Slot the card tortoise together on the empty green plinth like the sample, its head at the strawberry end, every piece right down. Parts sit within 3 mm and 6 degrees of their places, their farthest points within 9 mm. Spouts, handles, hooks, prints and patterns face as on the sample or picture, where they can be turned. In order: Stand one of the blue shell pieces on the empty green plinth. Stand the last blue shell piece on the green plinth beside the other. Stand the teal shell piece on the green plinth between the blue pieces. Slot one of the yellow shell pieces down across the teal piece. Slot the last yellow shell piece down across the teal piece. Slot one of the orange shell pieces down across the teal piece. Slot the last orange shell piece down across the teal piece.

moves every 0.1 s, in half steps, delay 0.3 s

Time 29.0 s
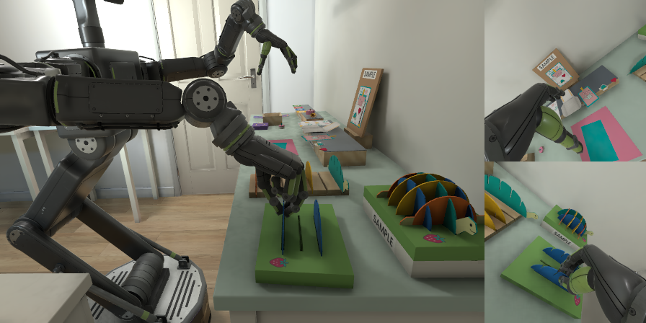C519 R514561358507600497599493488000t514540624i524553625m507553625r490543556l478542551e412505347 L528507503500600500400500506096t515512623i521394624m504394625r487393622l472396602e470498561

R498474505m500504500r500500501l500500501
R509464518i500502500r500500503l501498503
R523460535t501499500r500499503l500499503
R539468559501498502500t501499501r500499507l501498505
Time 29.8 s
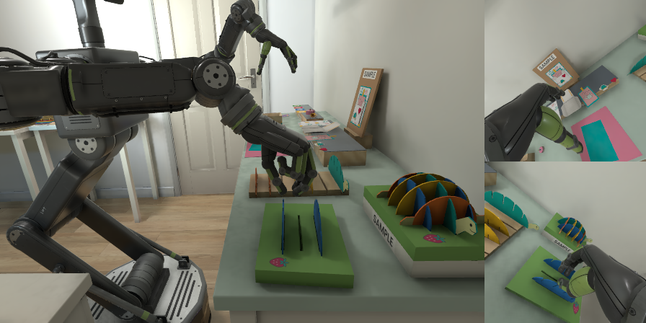C519 R520553367506600498599494488009t515535624i524559625m507559625r490540562l478540556e422504351 L528507503500600500400500506096t515512623i521394624m504394625r487393622l472396602e470498561

R559496587501496502500e578492554
R559496587500498504500e576490563
R559496587500498504500
R560498589501496502500
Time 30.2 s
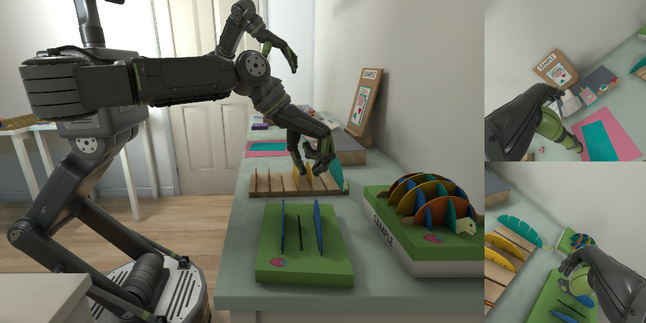C519 R534552386503600499600497491010t515534624i524559625m507559625r490540565l478539559e439503361 L528507503500600500400500506096t515512623i521394624m504394625r487393622l472396602e470498561

R558502585501496502500
R550500574
R539502559
R525504539
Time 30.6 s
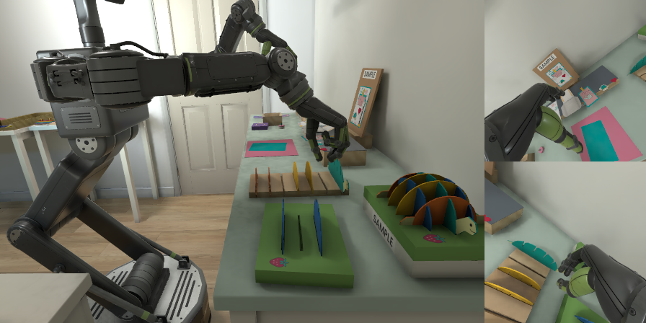C519 R547553404500600499600500493010t515534624i524559625m507559625r490540566l478539559e455503377 L528508503500600500400500506096t515512623i521394624m504394625r487393622l472396602e470498561

R513506523
R504504509
hold
R497498499500498500500
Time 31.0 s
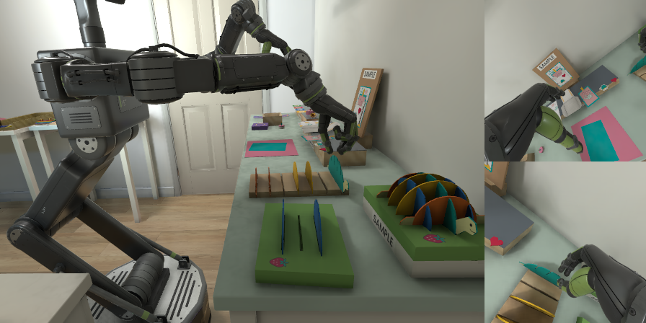C519 R555554416499600499600501494010t515534624i524559625m507559625r490540566l478539559e461503387 L528507503500600500400500506096t515512623i521394624m504394625r487393622l472396602e470498561

hold
R498496501500500500500
R498498501
R497504499
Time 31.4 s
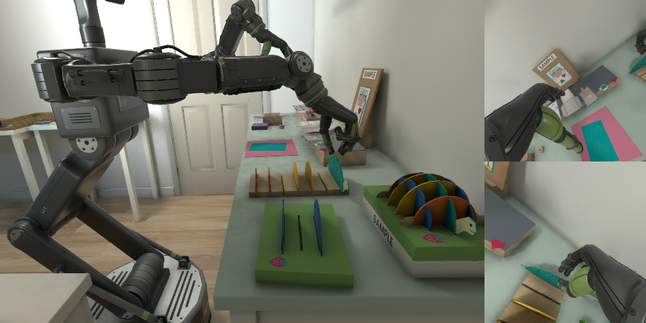C519 R555555416499600499600501494010t515534624i524559625m507559625r490540566l478539559e461504387 L528507503500600500400500506096t515512623i521394624m504394625r487393622l472396602e470498561

R497512499
R496518500
R496520500
R497518499500502500500
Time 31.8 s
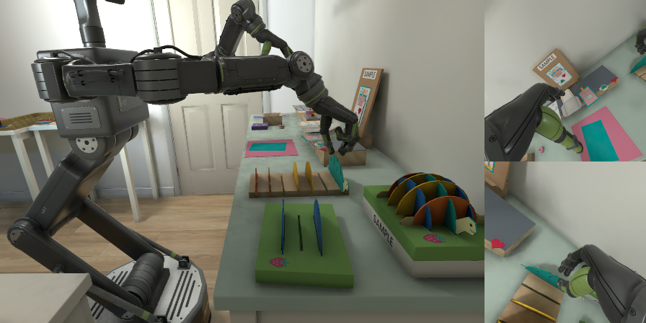C519 R555555416499600499600501494010t515534624i524559625m507559625r490540566l478539559e461504387 L528507503500600500400500506096t515512623i521394624m504394625r487393622l472396602e470498561

R498514501
R499508503500500500500
hold
hold
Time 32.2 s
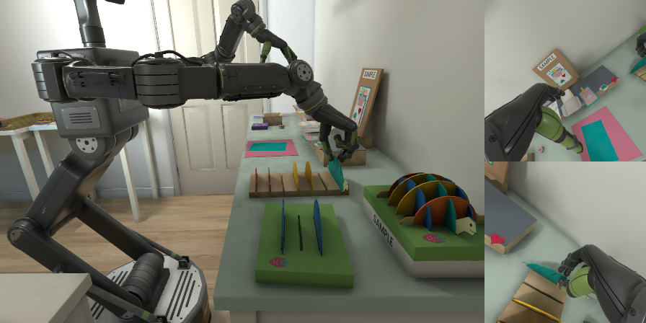C519 R555560416499600499600501493010t515534624i524559625m507559625r490540566l478539559e461506388 L528507503500600500400500506096t515512623i521394624m504394625r487393622l472396602e470498561

R496496500
hold
hold
hold
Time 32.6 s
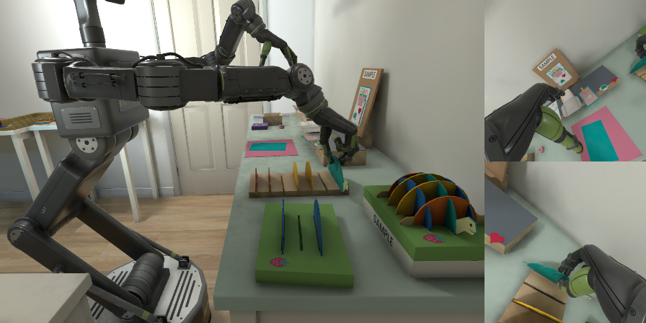C519 R555561416499600499600501494010t515534624i524559625m507559625r490540566l478539559e461507388 L528507503500600500400500506096t515512623i521394624m504394625r487393622l472396602e470498561

hold
hold
R497496499
hold
R497498499
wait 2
Rt500505500i500495500m500495500
R498496501
Rt500505500m500495500
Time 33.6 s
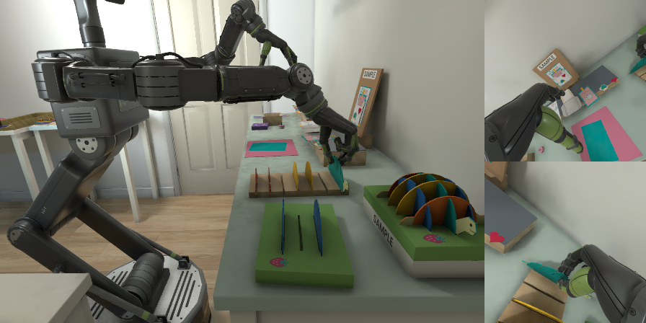C519 R555561416499600499600501494010t515534624i524559625m507559625r490540566l478539559e461507388 L528507503500600500400500506096t515512623i521394624m504394625r487393622l472396602e470498561

Rt500505500i499495500m500495500
Rt500505500i500496500
Rt500503499i499499499m500499499
R496492500t501509496i499497498m499497497r500500498l501500499
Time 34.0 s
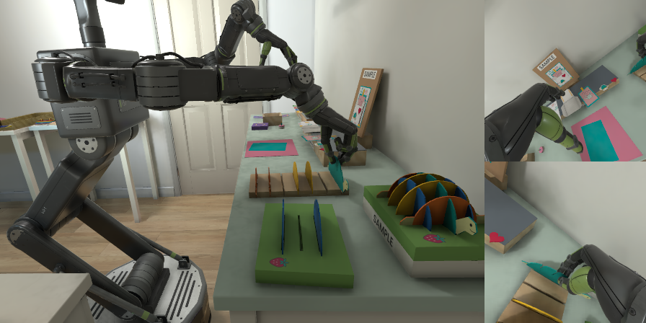C519 R555561416499600499600501493000t515539625i524554625m507554626r490540566l478539559e461507388 L528507503500600500400500506096t515512623i521394624m504394625r487393622l472396602e470498561

R497484499t502515493i498495497m499494496r500500497l501500497
R497470499t502515494i498494497m499493496
R498454501i498493498r500500497
R493436494r500500497l500500498
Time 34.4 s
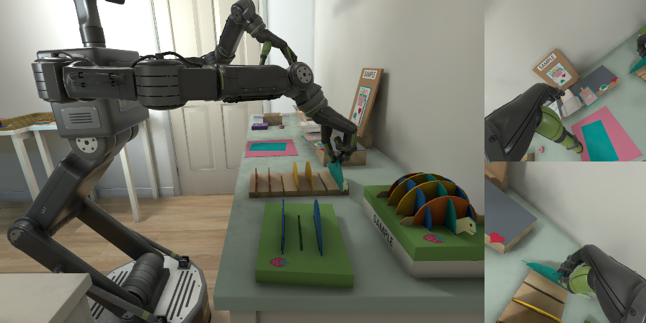C519 R555559416499600499600501493000t515540624i524553625m506553625r490540564l479539558e461506387 L528507503500600500400500506096t515512623i521394624m504394625r487393622l472396602e470498561

R487420482499502498500m499493497l500500498
R476418463501504497500i499493497r500500497l500501498
R464428442501504497500
R454450427499504498500r500501497l500501498
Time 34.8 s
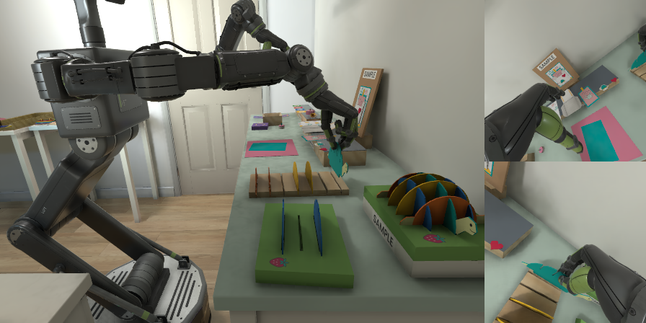C519 R554547414500600499600500493000t515541624i523553625m506553625r490540561l479539555e460500385 L528507503500600500400500506096t515512623i521394624m504394625r487393622l472396602e470498561

R449470416498504496500
R447486412500504496500
R445494411501504497500t501514495r499501498l500501498
R446498413499504498500
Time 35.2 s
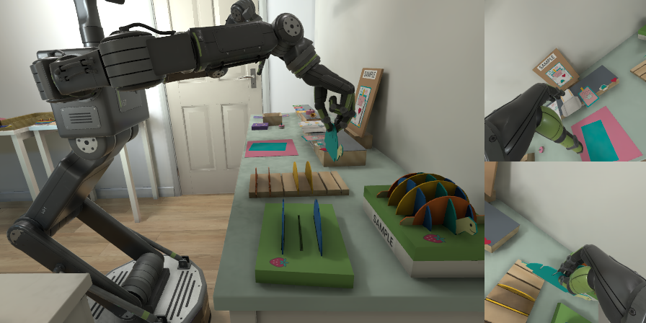C519 R546536399502600499599498490000t515541624i523553625m506553625r490541558l479541553e450496372 L528507503500600500400500506096t515512623i521394624m504394625r487393622l472396602e470498561

R446498413499504498500
R446500413501504497500r500502499
R446506413501504497500
R451522419499502498500
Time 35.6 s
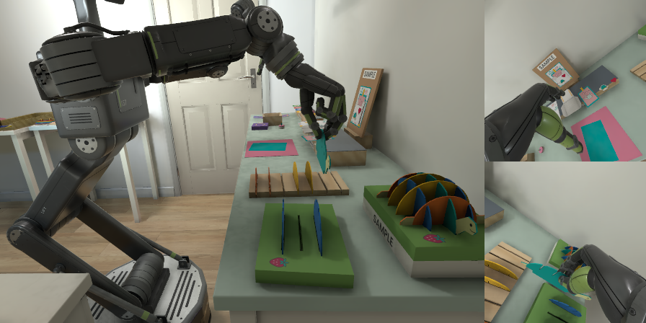C519 R534535380504600498599495487000t515541624i523553625m506553625r490542556l478542551e436497359 L528507503500600500400500506096t515512623i521394624m504394625r487393622l472396602e470498561

R455542428
R465556446
R477560466
R488552484
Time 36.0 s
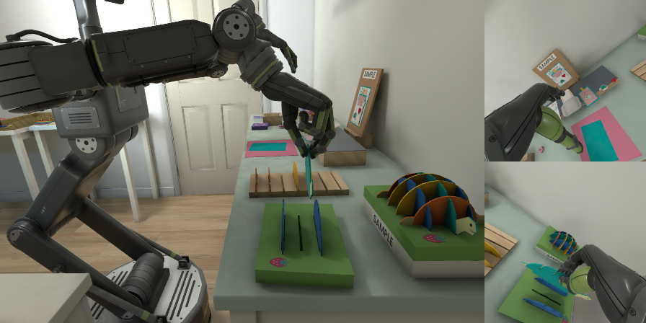C519 R524540362506600499599494485000t514541624i523553625m506553625r490543555l478542551e423500351 L528507503500600500400500506096t515512623i521394624m504394625r487393622l472396602e470498561

R494534496
R498516501
R496504502
hold
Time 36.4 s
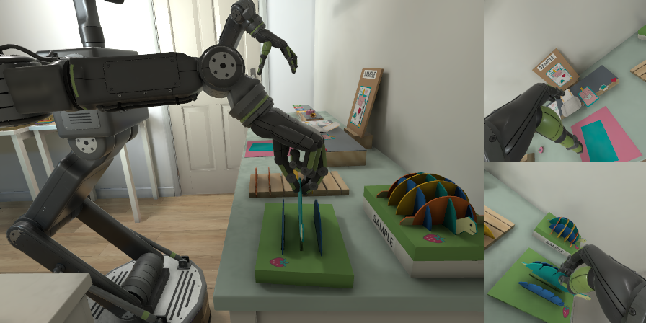C519 R521552357506600498599494485000t514541624i523553625m506553625r490543555l478542551e419504349 L528507503500600500400500506096t515512623i521394624m504394625r487393622l472396602e470498561

hold
R499498503
R499500503499500498500
R500506504498500496500
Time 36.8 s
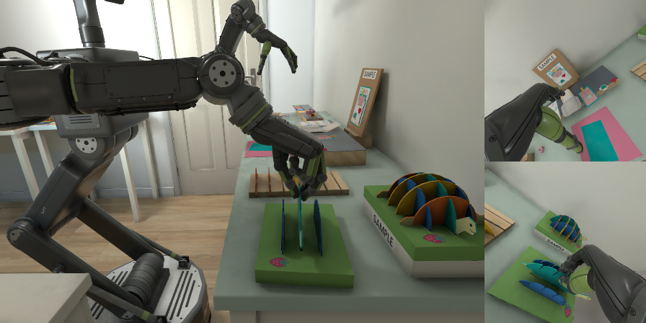C519 R521553357506600498599494485000t514541624i523553625m506553625r490543555l478542551e419504349 L528507503500600500400500506096t515512623i521394624m504394625r487393622l472396602e470498561

R500512504
R499516503
R499518503
R498518501
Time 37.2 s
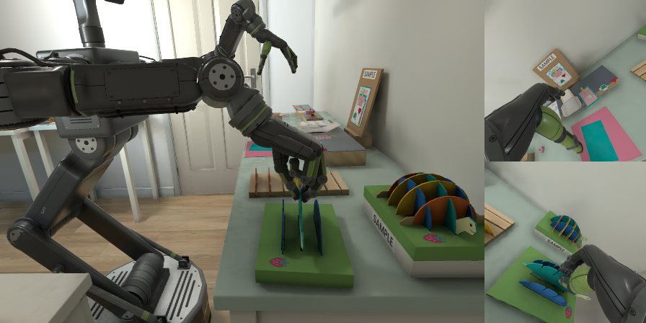C519 R521554357507600498599492485000t514541624i523553625m506553625r490543555l478542551e418505349 L528507503500600500400500506096t515512623i521394624m504394625r487393622l472396602e470498561

R496516502
R495518504500498500500
R499518507
R499510503500500500500
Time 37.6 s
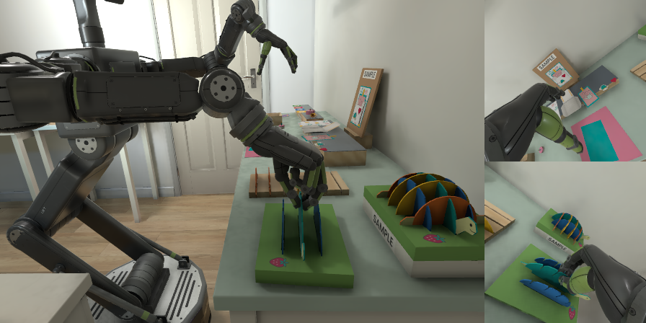C519 R521558356508600498599492485000t514541624i523553625m506553625r490543555l478542551e418506349 L528507503500600500400500506096t515512623i521394624m504394625r487393622l472396602e470498561

hold
hold
R496504502t501507498i499497499m500496499
R496500502t499500500i500499500m500499500
R497498504t500498500i500502500m500502500
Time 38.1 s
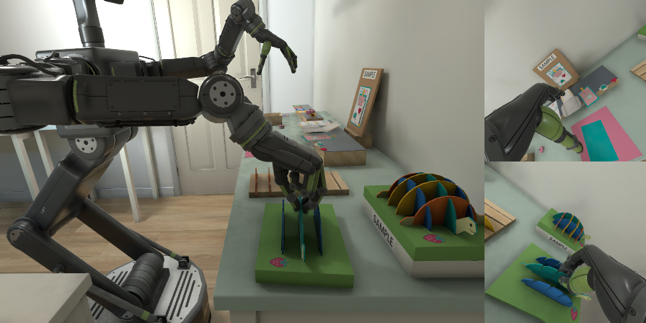C519 R521559357509600498599491486000t514541624i523553625m506553625r490543555l478542551e418506349 L528507503500600500400500506096t515512623i521394624m504394625r487393622l472396602e470498561

R497494504t500496500i500504500m500504500
R496484502i500504500m500504500
R498474505i500503500m500503500
R506468526t501498500i500502500m500502500r500499502l500499501
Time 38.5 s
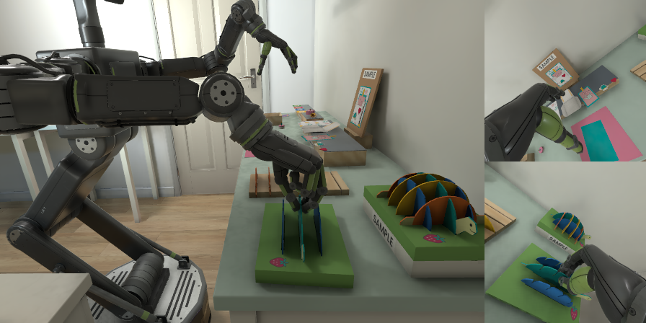C519 R521559357508600498599492486001t514538624i523555625m506555625r490543555l478542551e418506349 L528508503499600500400499506096t515512623i521394624m504394625r487393622l472396602e470498561

R513470551t501498500i500502500m500502500r500498506l501498505e524486509
R522476578499498503500r500498504l500499504
R526488598501496506500r500498507l500499503
R529494608501494506500m501501500l501498503
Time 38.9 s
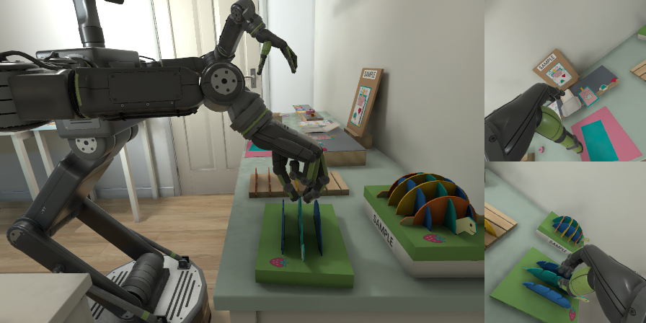C519 R522553362508600498599492486008t514535624i523558625m506558625r490542558l478541552e420504350 L528507503500600500400500506096t515512623i521394624m504394625r487393622l472396602e470498561

R528496606500494504500r500499505l501498503
R528496606500496504500r500500502
R528496606500496504500r500500502
R528498606500494504500l500501501
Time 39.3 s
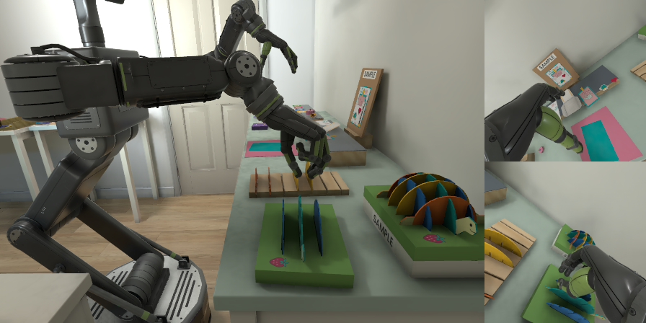C519 R529552384504600498599496489009t515535624i523559625m506559625r490540564l479538557e432503356 L529508503499600500400499506096t515512623i521394624m504394625r487393622l472396602e470498561

R527504604502494504500
R525510590502496504500l500501501
R518516571
R510518544l500500501
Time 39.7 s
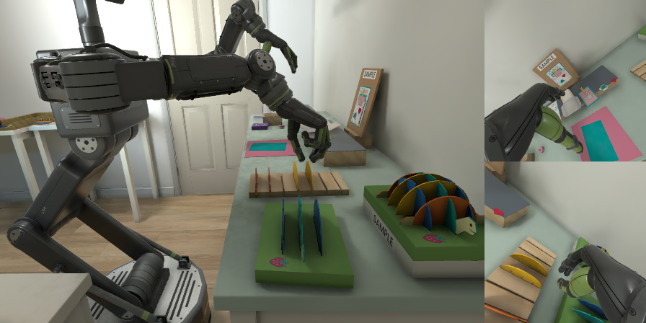C519 R535553406500600499600500493010t515535624i523559625m507560625r490540566l479539559e446504367 L528507503500600500400500506096t515512623i521394624m504394625r487393622l472396602e470498561

R502516523500500500500
R499508507
R498502501
hold
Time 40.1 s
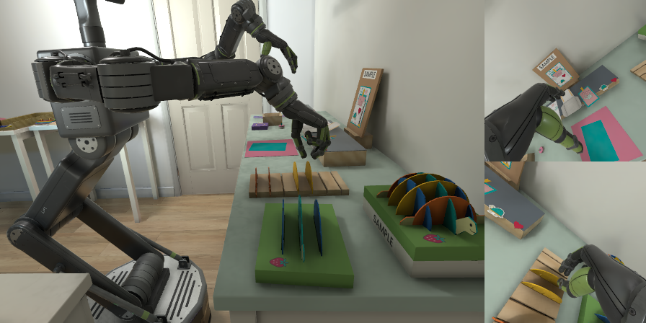C519 R538557417499600499600501494010t515535624i523559625m507560625r490540566l478539559e452505373 L528507503500600500400500506096t515512623i521394624m504394625r487393622l472396602e470498561

hold
R498504501
R499510503
R499516503
R498520501
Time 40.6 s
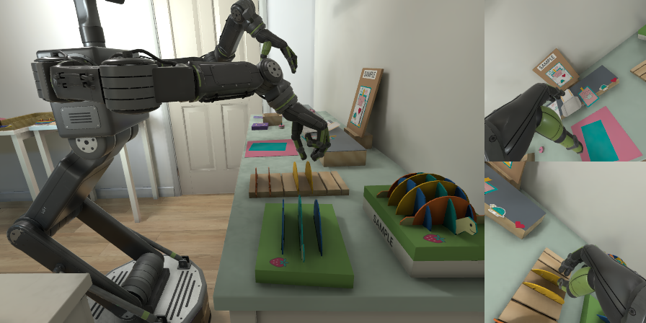C519 R538557417499600499600501494010t515535624i523559625m507560625r490540566l478539560e452506374 L528507503500600500400500506096t515512623i521394624m504394625r487393622l472396602e470498561

R498518501
R498512501
R498506501
hold
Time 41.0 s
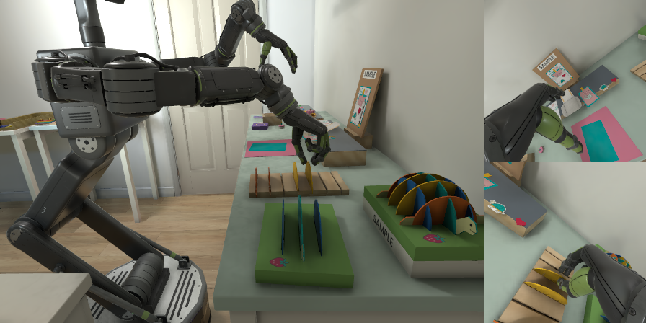C519 R538562417499600499600501494010t515535624i523559625m507560625r490540566l478539560e452508374 L528507503500600500400500506096t515512623i521394624m504394625r487393622l472396602e470498561

hold
hold
Rt500504500i500496500m500495500
hold
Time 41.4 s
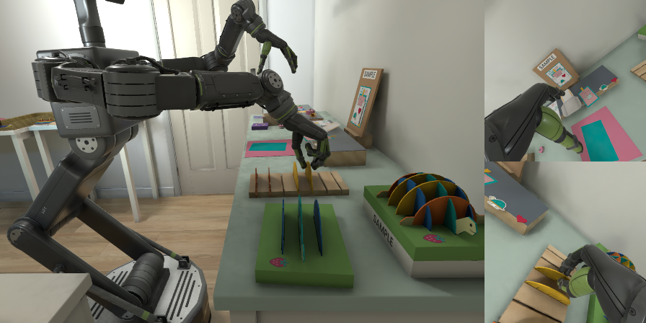C519 R538563417499600499600501494010t515535624i523559625m507560625r490540566l478539560e452508374 L528507503500600500400500506096t515512623i521394624m504394625r487393622l472396602e470498561

Ri500496500m500495500
Rt500504500i500495500m500495500
Rm500495500
Rt500501500m500498500
Rt501505498i499499499m499498498r500500499l501500499
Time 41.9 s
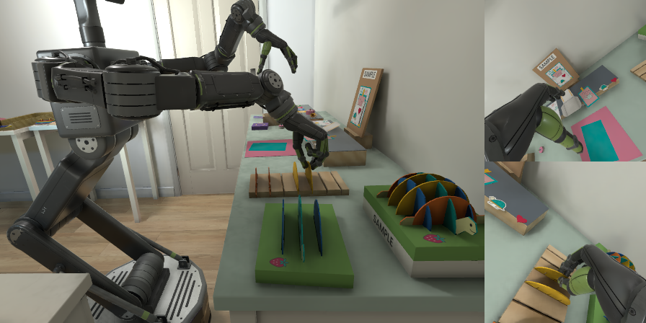C519 R538563417499600499600501494001t515538624i523555625m507554625r490540566l478539560e452508374 L528507503500600500400500506096t515512623i521394624m504394625r487393622l472396602e470498561

Rt502512496i499497498m499496497r500500497l501500497
Rt502516494i499495497m499494496
Ri499494497r500500497
Ri499493498m499492497r500500497l501500497
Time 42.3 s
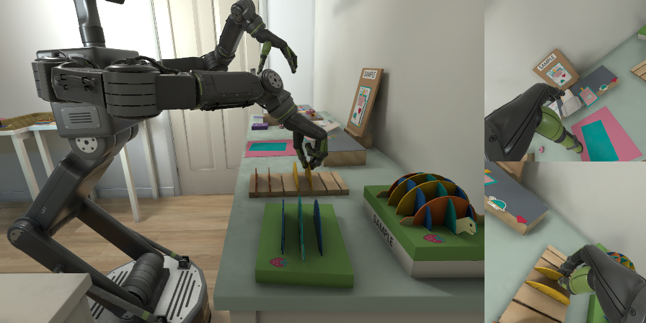C519 R538563417499600499600501494000t515539624i523553625m506553625r490540565l479539559e452508374 L528507503500600500400500506096t515512623i521394624m504394625r487393622l472396602e470498561

R496496502t501513495i498493498r500500497
R496490502r500500497
R498482501m500492496r500500497l500500498
R497466499
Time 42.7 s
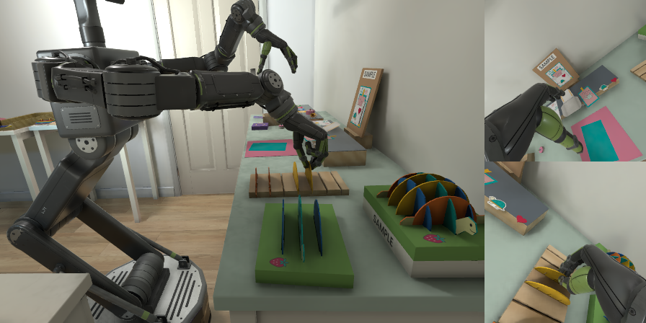C519 R538563417499600499600501494000t515541624i524553625m506553625r490540562l479539555e452508374 L528507503500600500400500506096t515512623i521394624m504394625r487393622l472396602e470498561

R496448497500504500500
R497436495500514500500m499493496r500501498l500501499
R495434489500526500500
R493438481499534498500
